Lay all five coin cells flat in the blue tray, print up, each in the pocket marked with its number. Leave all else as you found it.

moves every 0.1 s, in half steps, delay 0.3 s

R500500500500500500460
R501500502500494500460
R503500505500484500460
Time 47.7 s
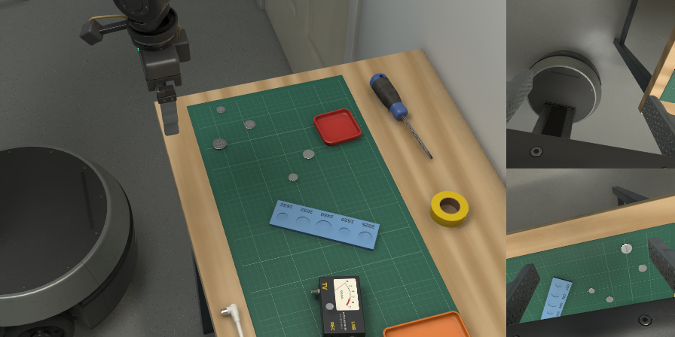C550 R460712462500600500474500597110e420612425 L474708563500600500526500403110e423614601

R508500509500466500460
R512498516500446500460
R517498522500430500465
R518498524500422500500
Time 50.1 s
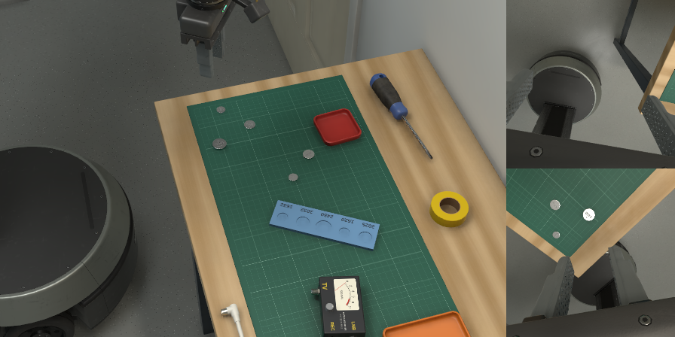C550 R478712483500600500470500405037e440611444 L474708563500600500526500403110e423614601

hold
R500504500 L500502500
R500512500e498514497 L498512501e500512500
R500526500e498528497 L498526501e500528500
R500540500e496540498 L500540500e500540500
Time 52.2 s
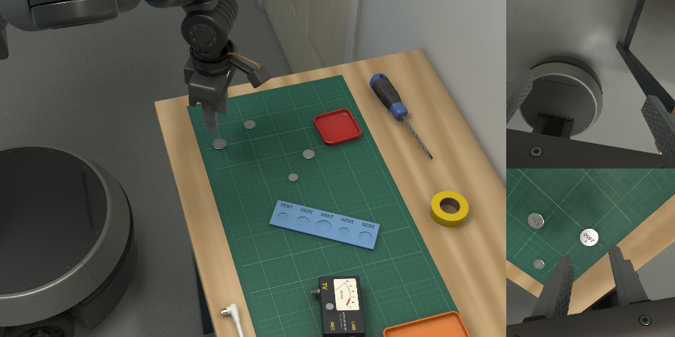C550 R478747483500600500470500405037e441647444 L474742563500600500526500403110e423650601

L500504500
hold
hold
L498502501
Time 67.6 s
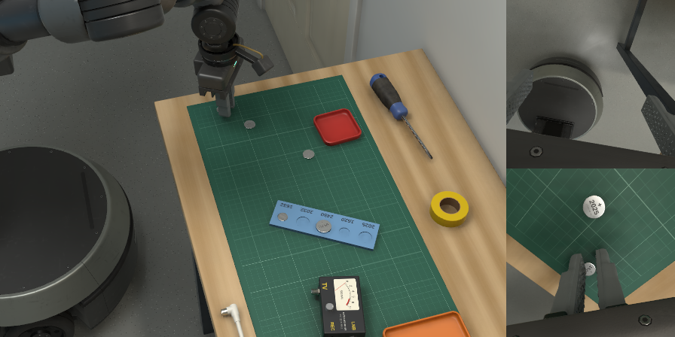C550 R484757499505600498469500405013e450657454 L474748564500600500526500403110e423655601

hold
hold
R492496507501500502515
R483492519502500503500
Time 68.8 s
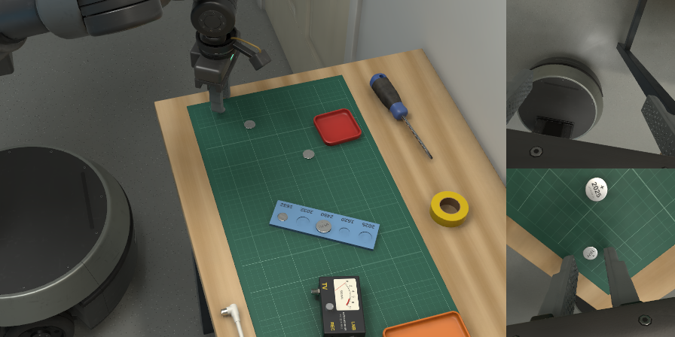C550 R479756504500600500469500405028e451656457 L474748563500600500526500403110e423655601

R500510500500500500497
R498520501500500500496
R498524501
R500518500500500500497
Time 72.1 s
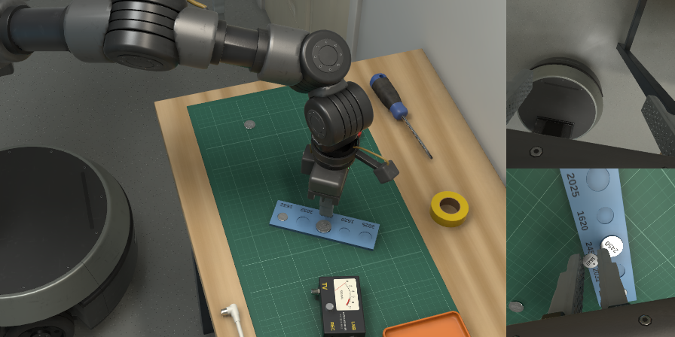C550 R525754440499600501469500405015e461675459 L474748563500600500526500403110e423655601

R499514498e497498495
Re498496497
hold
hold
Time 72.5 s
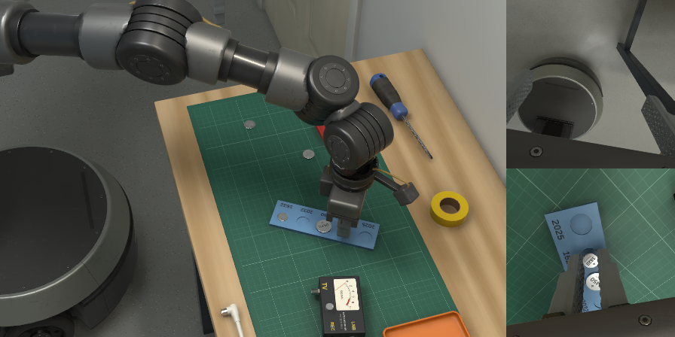C550 R529757435500600500469500405015e462679460 L474748563500600500526500403110e423655601

R500500500
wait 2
R499504503
R499508503
R498510501
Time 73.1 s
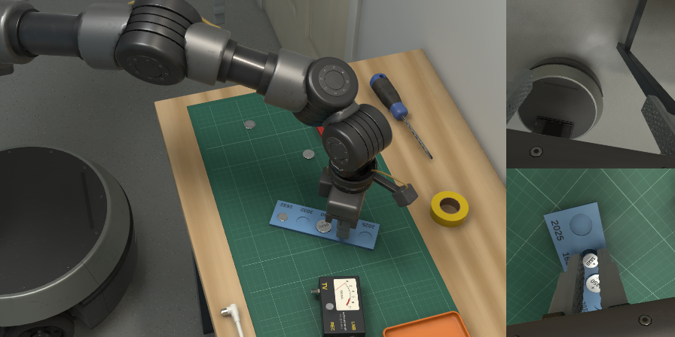C550 R529757435500600500469500405015e462679460 L474748563500600500526500403110e423655601

R500506500
R500504500
R500500500500500500505
hold
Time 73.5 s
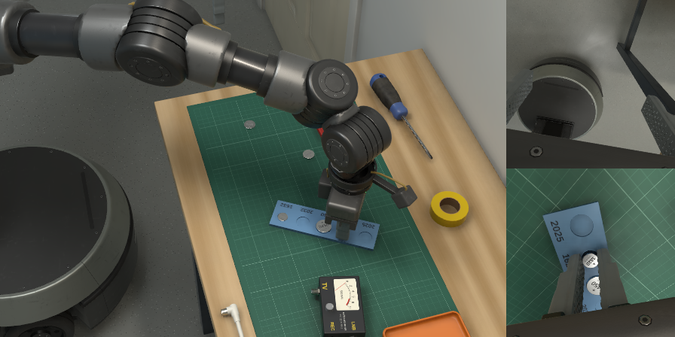C550 R529759435500600500469500405015e462679460 L474748563500600500526500403110e423655601

hold
hold
hold
hold
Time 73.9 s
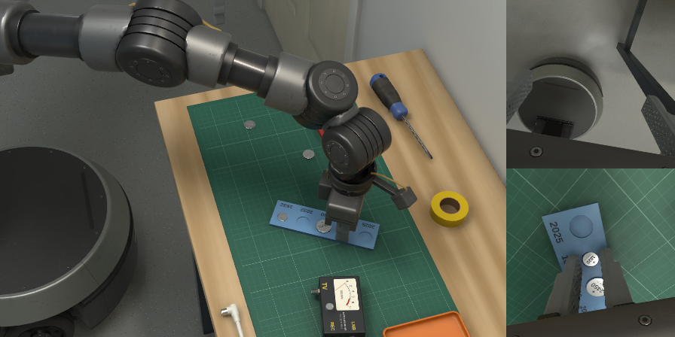C550 R529759435500600500469500405020e462679460 L474748563500600500526500403110e423655601

R498490508500500500512
R493480520
R485472550
R475472581
R468478606e480440509
R464486615e482456505
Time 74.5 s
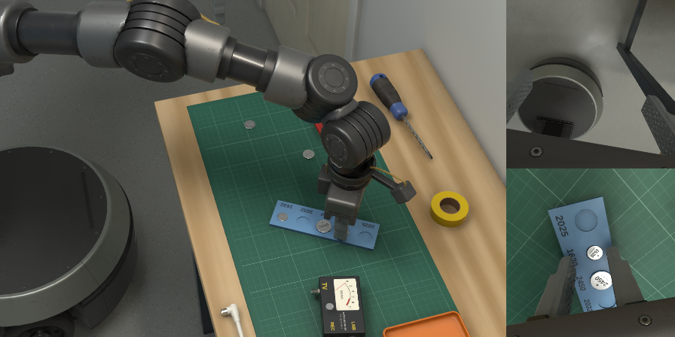C550 R528756439500600500469500405032e461674460 L474748563500600500526500403110e423655601

R465494617e487468505
R467500611e492478507
R469506598e497488506
R474512579e503502505
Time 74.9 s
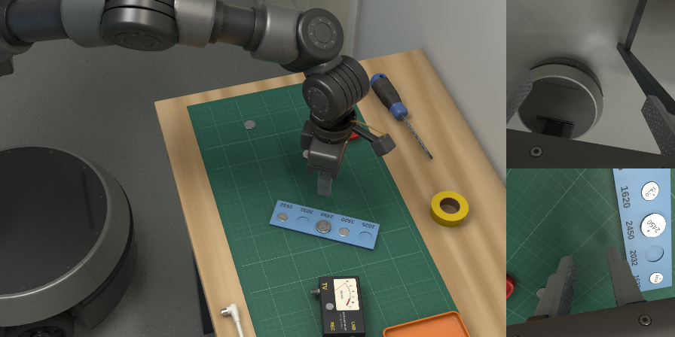C550 R521753463500600500469500405032e457664461 L474747563500600500526500403110e423655601

R486516547
R495518519
R499512503
hold
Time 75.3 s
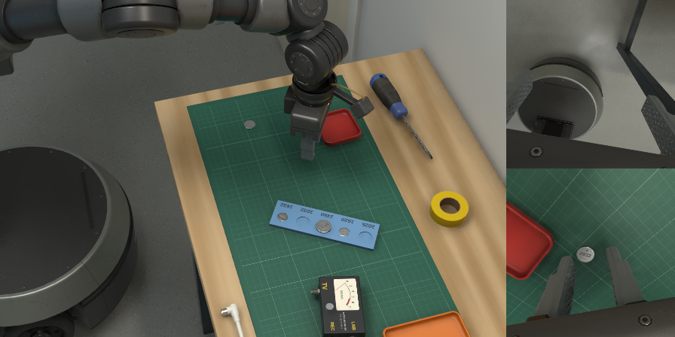C550 R517755477500600500469500405032e457664463 L474748564500600500526500403110e423655601

hold
hold
R500510500500500500497
R501520497500500500496
R499522498
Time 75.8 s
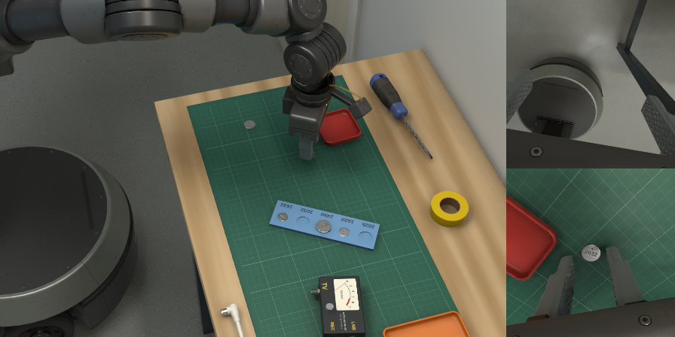C550 R517756477500600500469500405032e458664462 L474748563500600500526500403110e423655601

R500516500
R500508500500500500497
R500504500
hold
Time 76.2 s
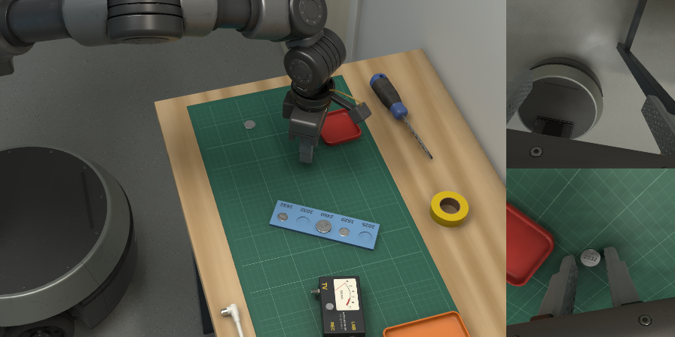C550 R517760477500600500469500405028e458666462 L474748563500600500526500403110e423655601

hold
R500500500500500500497
hold
R498500501500500500497
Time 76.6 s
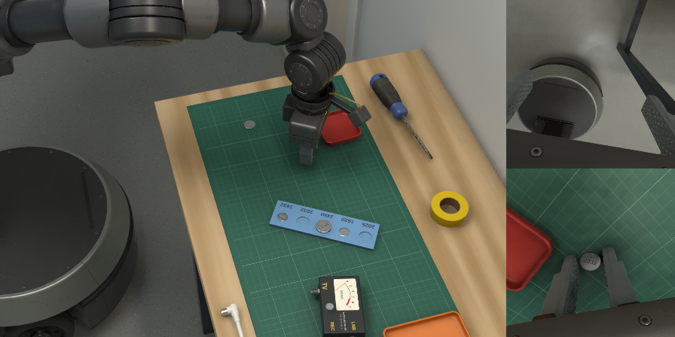C550 R517761477500600500469500405025e459667462 L474748563500600500526500403110e423655601

hold
hold
R500500500
hold
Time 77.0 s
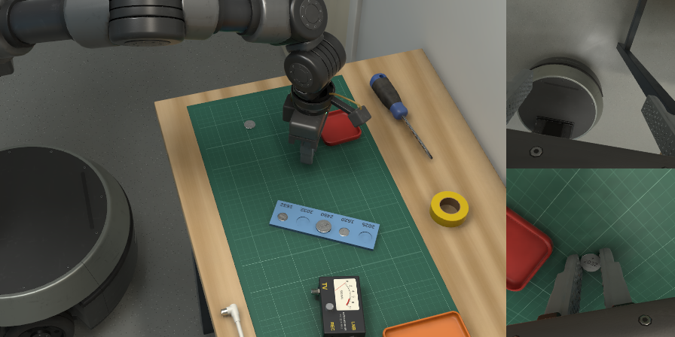C550 R517761477500600500469500405020e459667462 L474748563500600500526500403110e423655601

hold
R500490496500500500497
R499478487
R496468461
R492466433
R490474409
R490482402
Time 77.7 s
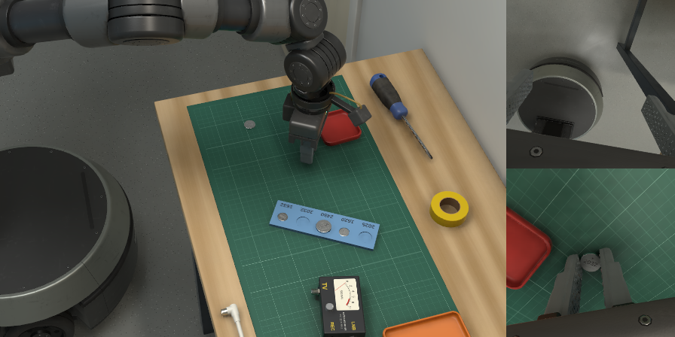C550 R517758475500600500469500405019e457665461 L474748563500600500526500403110e423655601

R492492397
R491498399
R492506410
R493512431
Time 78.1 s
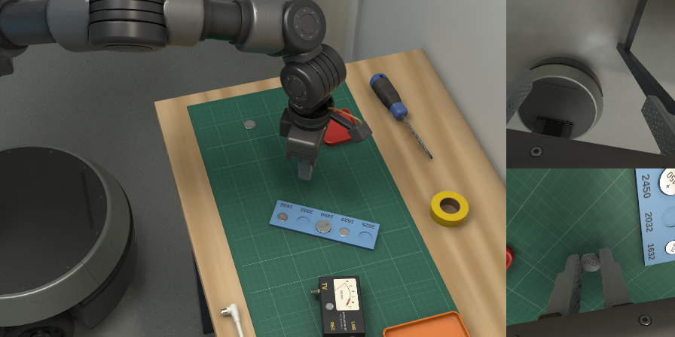C550 R515754458500600500469500405019e453663452 L474748563500600500526500403110e423655601

R495518459
R498518485
R499512498
hold
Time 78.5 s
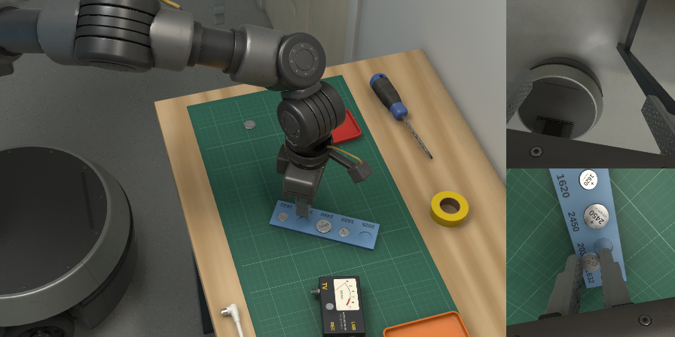C550 R513755441500600501469500405019e451665447 L474748563500600500526500403110e423655601

hold
hold
hold
R501504502
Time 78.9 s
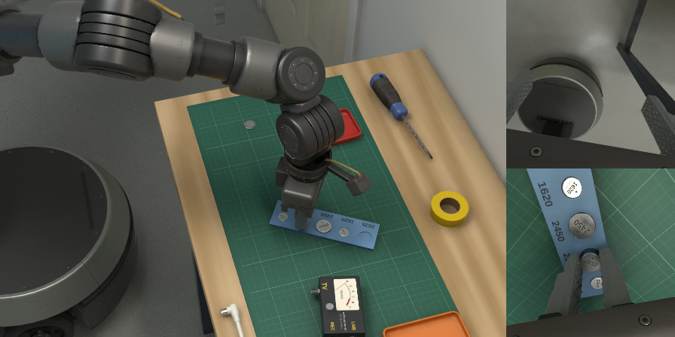C550 R513757440500600500469500405019e451666447 L474748563500600500526500403110e423655601

R501506502
R500508500
R500506500
R498504501
R498502501500500500505
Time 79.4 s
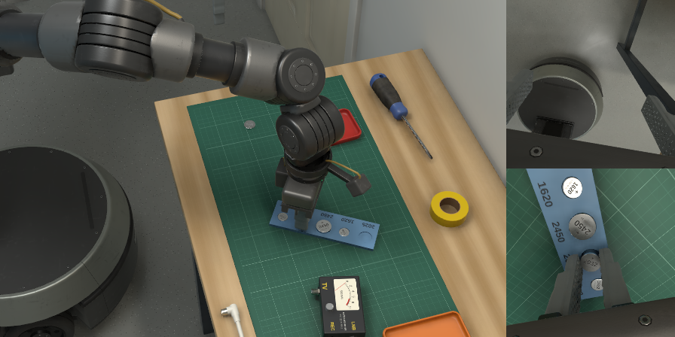C550 R513758440500600500469500405019e451667447 L474748563500600500526500403110e423655601

hold
hold
hold
hold
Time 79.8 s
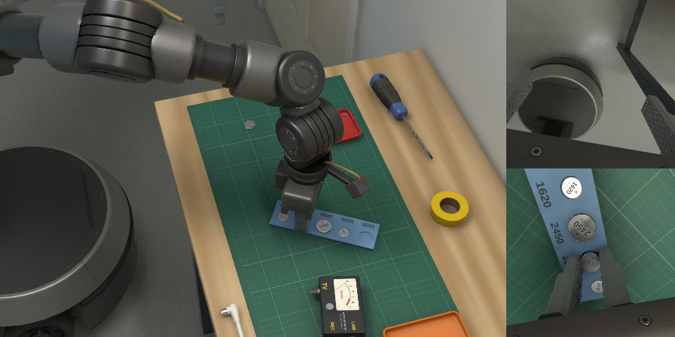C550 R513759440500600500469500405024e451667446 L474748563500600500526500403110e423655601

hold
R497490506499500498508
R494482517
R485476543499500494500e479478484
R474474568498500492500
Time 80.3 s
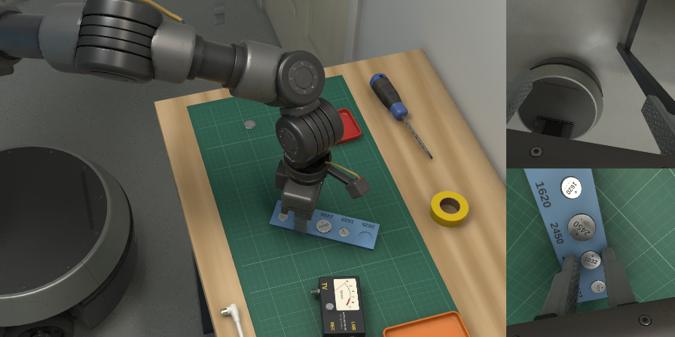C550 R513759441500600500469500405032e451667446 L474748563500600500526500403110e423655601

R465478584497500490500
R463484593497498490500
R463490597497500490500
R463494597498500492500
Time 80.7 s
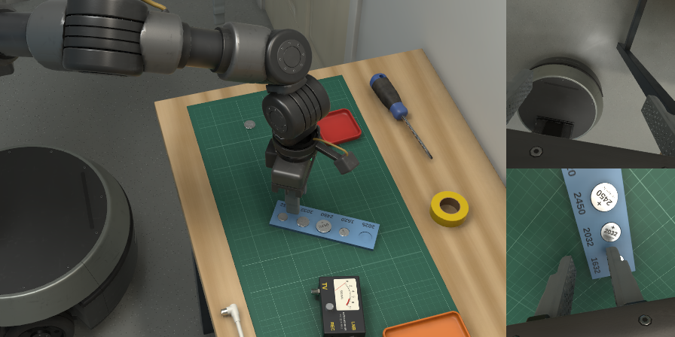C550 R508754454506600498469500405032e446661443 L474748563500600500526500403110e423655601

R463496597498500492500
R463498597497500490500
R463500597499500489500
R462502595500500491500e515492535
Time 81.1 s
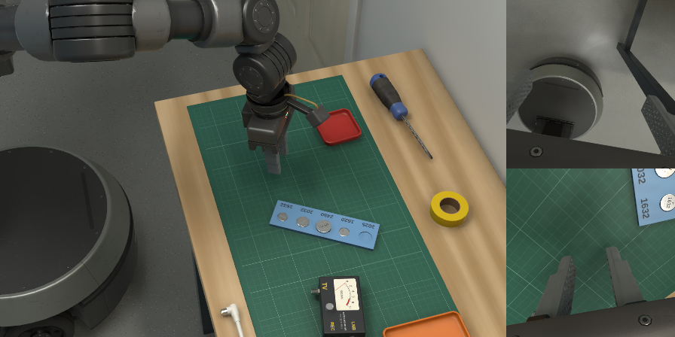C550 R501753473512599496469500405032e445657445 L474748563500600500526500403110e423655601

R467508583498500492500e521508529
R474510568499498494500e522514527
R485514538
R495516515
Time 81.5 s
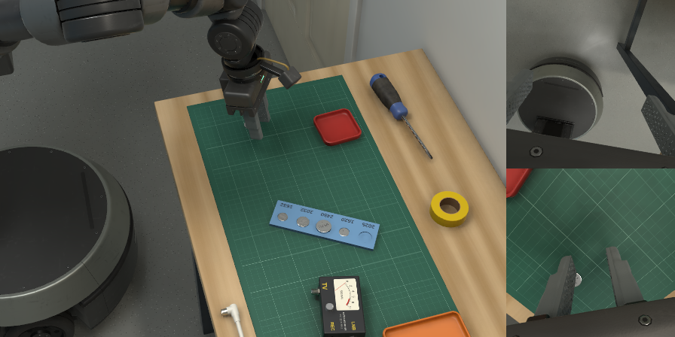C550 R494753491519598494469500405032e448655452 L474748563500600500526500403110e423655601

R499512503500500500500
hold
R500500500
hold
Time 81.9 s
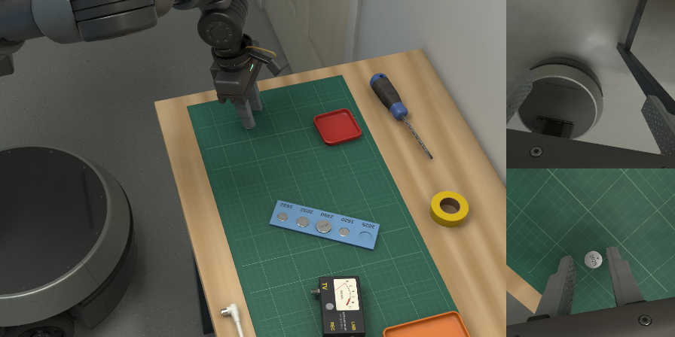C550 R493756494520598494470500405032e450657454 L474748563500600500526500403110e423655601

hold
R500510500500500500497
R502518499500500500496
R502522499
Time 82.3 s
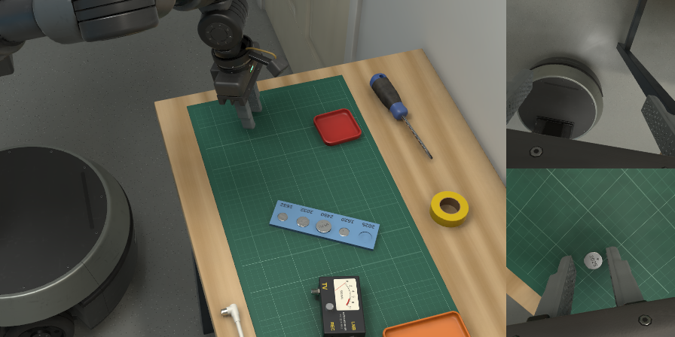C550 R493756494520598494470500405032e450657454 L474748563500600500526500403110e423655601

R500516500
R498510501500500500497
hold
R500502500
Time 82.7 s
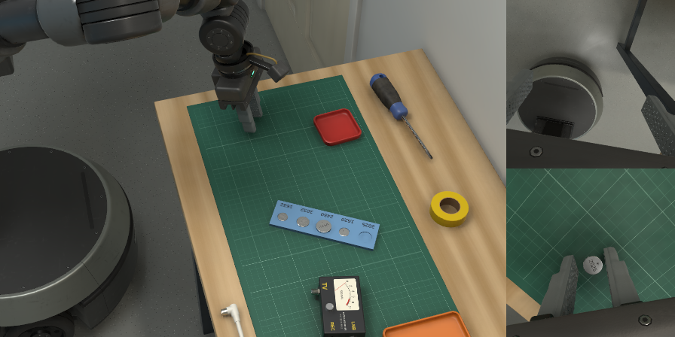C550 R493760494520598494470500405028e451659455 L474748563500600500526500403110e423655601

R500500500500500500497
hold
R500500500500500500497
hold
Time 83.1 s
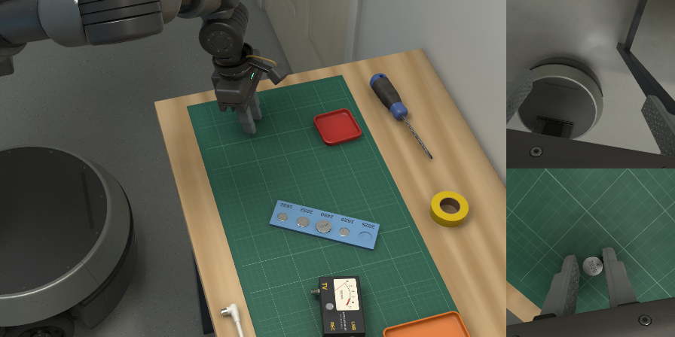C550 R493760494520598494470500405022e452659455 L474748563500600500526500403110e423655601

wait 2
R505490493500500500497
R513480483
R530472460
R547474436
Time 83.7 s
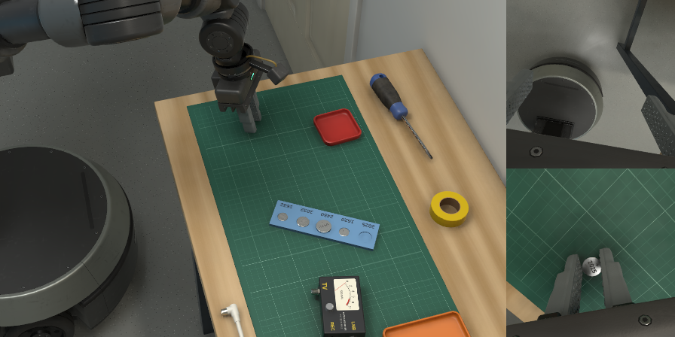C550 R493760494520598494470500405019e451659455 L474748563500600500526500403110e423655601

R561478417
R567484408
R569488407e496518472
R571490406
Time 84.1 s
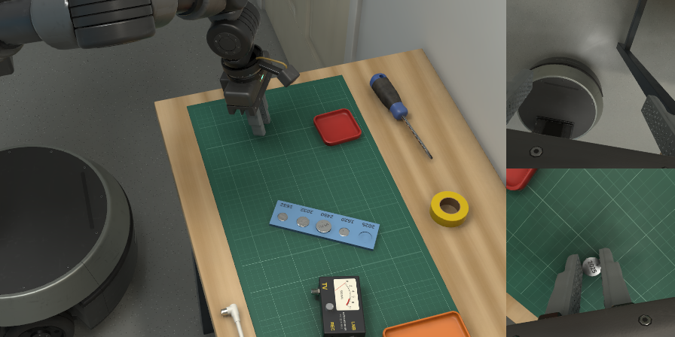C550 R502755483520598494470500405019e448658449 L474748563500600500526500403110e423655601

R570494405
R571498406
R569498407
R569500407
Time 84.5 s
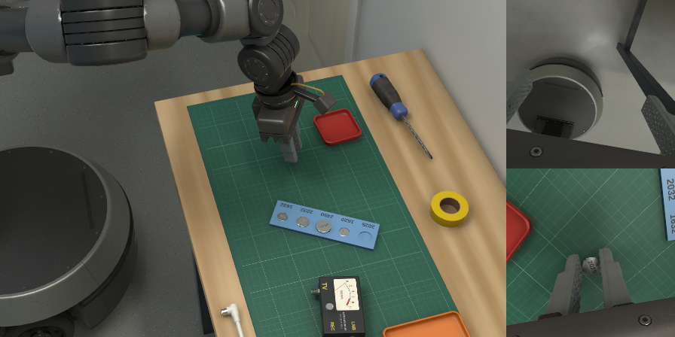C550 R515753464519598494470500405019e448662446 L474748563500600500526500403110e423655601

R571500406
R570504409
R562508419
R548512435
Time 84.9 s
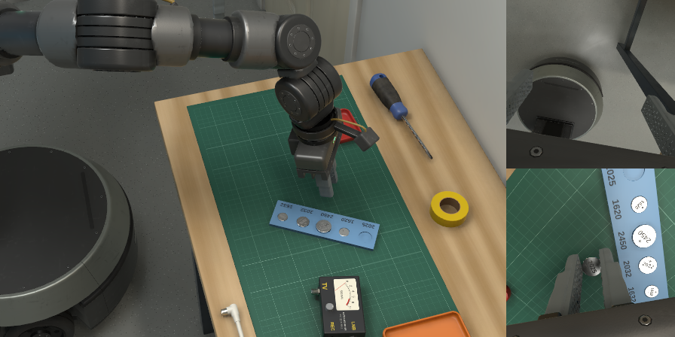C550 R529753445519598494470500405019e454668449 L474748563500600500526500403110e423655601

R529516463
R512518489e506514506
Re495494496
hold
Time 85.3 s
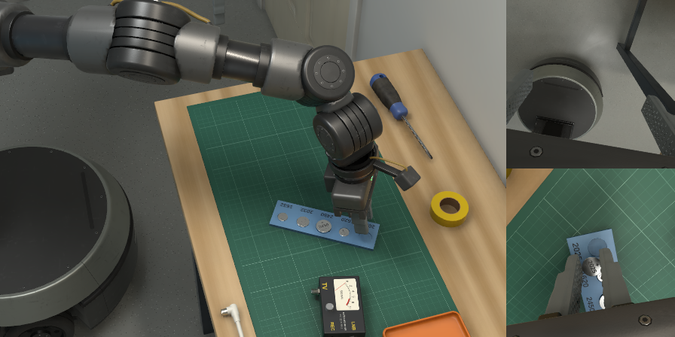C550 R538755432519598494470500405019e461680456 L474748563500600500526500403110e423655601

hold
hold
R500502500
R500502500
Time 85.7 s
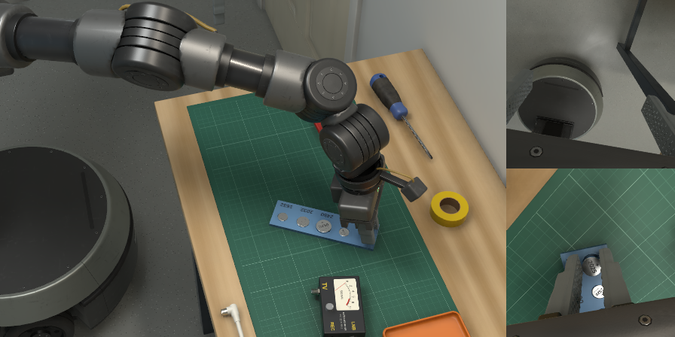C550 R539756432520598494470500405019e461679456 L474747563500600500526500403110e423655601

R498506501
R499508503
R498510501
R500506500
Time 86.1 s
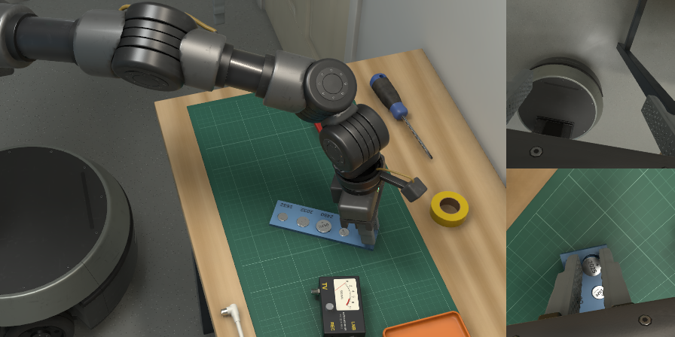C550 R539757432520598494470500405019e461679456 L474748563500600500526500403110e423655601

hold
R500500500500500500505
hold
hold
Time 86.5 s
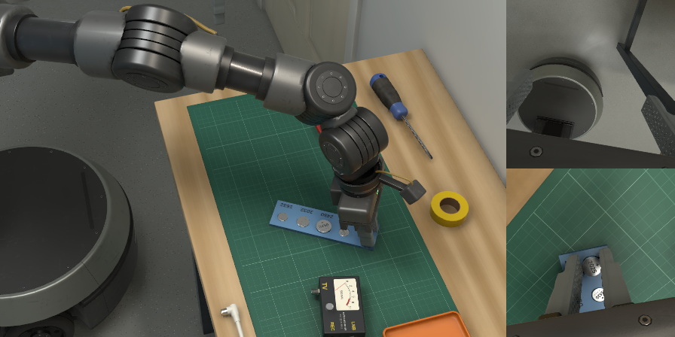C550 R539758432520598494470500405019e461680456 L474748563500600500526500403110e423655601

hold
hold
hold
R498486501500500500510
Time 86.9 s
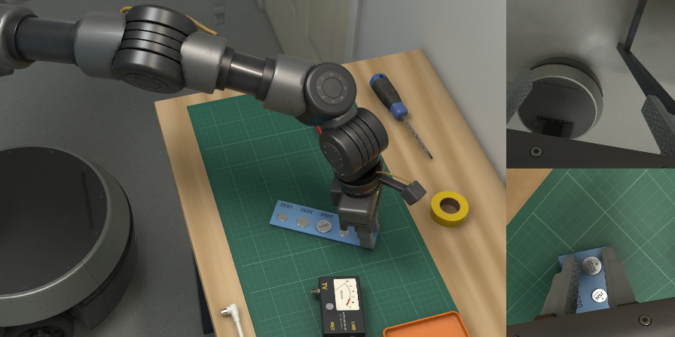C550 R539759432520598494470500405024e461680456 L474748563500600500526500403110e423655601

R497472502500500500540
R491446505500500500540
R483424507500500500540
R474406510499500498540
R466406513500500500540
R461418513
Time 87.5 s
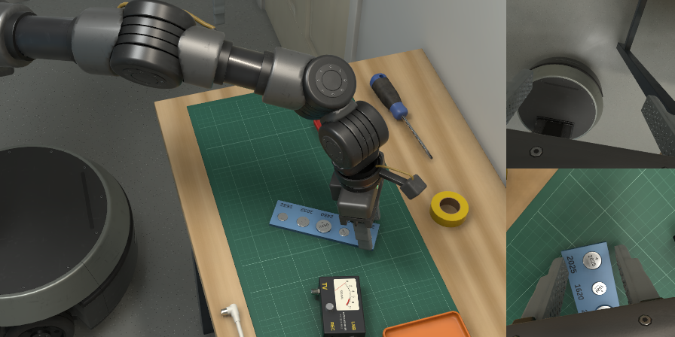C550 R538752432520598494470500405063e459673456 L474748563500600500526500403110e423655601

R463436512
R473458509
R482474505
R493488504
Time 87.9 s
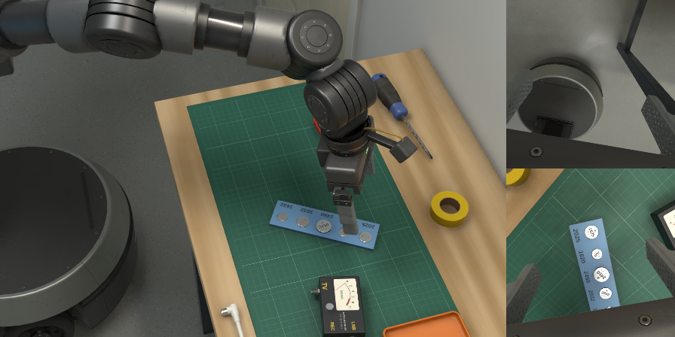C550 R531735435520598494470500405110e451659454 L474747563500600500526500403110e423655601

hold
hold
hold
hold
